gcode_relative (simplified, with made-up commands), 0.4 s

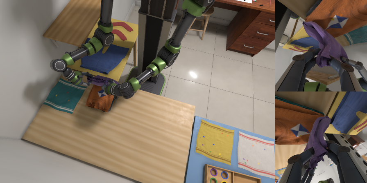R 453 -277 206, -54 33 -77, -78 -53 32, 1, tips 0 -12 145, 12 8 147, -12 6 148. L 439 -152 205, -48 -58 -65, 75 -66 4, 1, tips 0 12 146, 12 -8 148, -12 -5 148. Base. Camera 780 198 1081, -38 -14 -91, -37 93 1

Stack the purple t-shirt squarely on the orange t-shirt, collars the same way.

T1 G91 G1 X24.8 Y2.3 Z-19.2 A2.0 B0.4 C-0.8 S0.0
T2 G91 G1 X24.4 Y2.2 Z-19.4 A3.1 B3.8 C0.9 S0.0
